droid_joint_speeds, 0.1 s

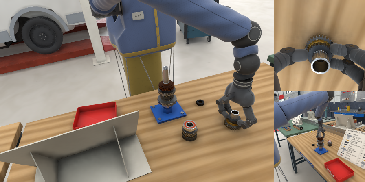R joints 109 -3 -126 85 -55 21 -11, 782 169 29, 1 0 -100, -98 -17 -1, 36, tips 0 -31 158, 15 28 159, -15 28 159. Torso joints 609. Base. Camera 1253 -279 631, -81 11 -58, 23 96 -13

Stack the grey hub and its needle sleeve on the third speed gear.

[0.01, 0.00, 0.00, -0.01, 0.01, 0.02, -0.05, 0.86, 0.000, -0.065, 0.022, 0.000, 0.046, 0.019, 0.000, 0.046, 0.017, 0.000, 0.000, 0.000, 0.00]
